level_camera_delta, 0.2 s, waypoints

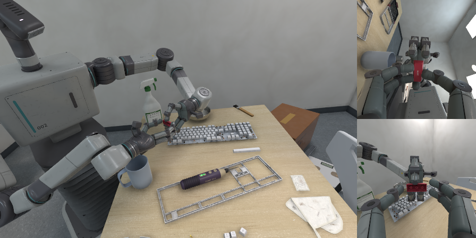R -91 365 554, 65 0 76, 76 0 -65, 51, tips 0 -35 145, 12 34 147, -12 33 146. L -90 367 559, -65 3 -76, -1 -100 -4, 11, tips 0 17 129, 12 -11 131, -12 -11 131. Camera 581, -6 53 85, 99 11 0

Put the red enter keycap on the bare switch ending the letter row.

R486500484500500500501t500500500i500501500 L510502511502499500489t500497499i500503499m500503499
